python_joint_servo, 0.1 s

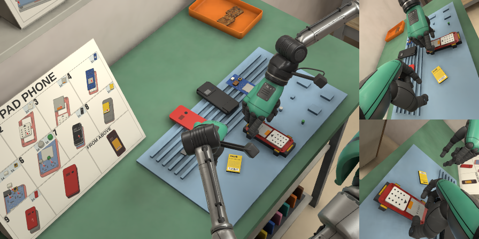R joints 80 39 -98 107 91 -43 -27, 390 15 36, 0 0 -100, 2 100 0, 26, tips 16 18 107, 16 75 108, 6 43 74, -10 41 64, -22 39 59. L joints 29 67 -33 120 86 -62 -29, 407 193 90, 0 0 -100, -42 91 0, 15, tips 16 -25 124, 15 -68 126, 6 -43 74, -10 -40 66, -21 -39 60. Torso joints 299. Base. Camera -29 835 1180, 41 -48 -78, -77 -64 -1
right.servo_j([1.405, 0.677, -1.710, 1.864, 1.585, -0.750, -0.464])
right.gripper.move(0.026)
right.move_thumb(0.016, 0.018, 0.107)
right.move_index(0.016, 0.075, 0.108)
right.move_middle(0.006, 0.043, 0.074)
right.move_ring(-0.010, 0.041, 0.064)
right.move_little(-0.022, 0.039, 0.059)
left.servo_j([0.505, 1.172, -0.569, 2.093, 1.501, -1.078, -0.499])
left.gripper.move(0.015)
left.move_thumb(0.016, -0.025, 0.124)
left.move_index(0.015, -0.068, 0.126)
left.move_middle(0.006, -0.043, 0.074)
left.move_ring(-0.010, -0.040, 0.066)
left.move_little(-0.021, -0.039, 0.060)
torso.move(0.299)
base.move(0.000, 0.000, 0.000)

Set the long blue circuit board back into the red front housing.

right.servo_j([1.432, 0.706, -1.668, 1.863, 1.649, -0.803, -0.506])
right.gripper.move(0.022)
right.move_thumb(0.016, 0.021, 0.106)
right.move_index(0.016, 0.072, 0.107)
right.move_ring(-0.010, 0.040, 0.066)
right.move_little(-0.021, 0.039, 0.059)
left.servo_j([0.506, 1.171, -0.569, 2.093, 1.500, -1.079, -0.498])
left.move_thumb(0.016, -0.026, 0.124)
left.move_index(0.016, -0.068, 0.125)
left.move_middle(0.006, -0.043, 0.075)
